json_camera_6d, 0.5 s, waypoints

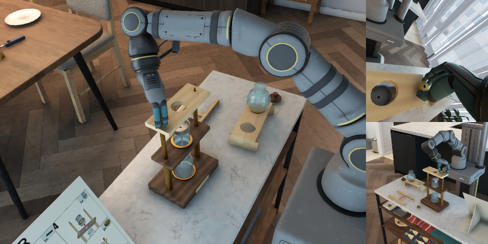R -52 -9 797, 5 72 69, 20 67 -72, 21, tips 13 21 105, 18 55 105, 3 54 105. Base. Camera 843, -5 -72 -69
{"arm": {"position": [-0.052, -0.009, 0.797], "rotation": [0.978, -0.177, 0.110, 0.201, 0.666, -0.719], "gripper": 0.021, "thumb": [0.013, 0.021, 0.105], "index": [0.018, 0.055, 0.105], "middle": [0.003, 0.054, 0.105]}, "base": [0.000, 0.000, 0.000]}

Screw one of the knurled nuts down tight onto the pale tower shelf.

{"arm": {"position": [-0.053, -0.008, 0.796], "rotation": [0.990, 0.049, -0.131, -0.128, 0.688, -0.715], "gripper": 0.004, "thumb": [0.013, 0.030, 0.103], "index": [0.018, 0.052, 0.105], "middle": [0.003, 0.053, 0.105]}, "base": [0.000, 0.000, 0.000]}
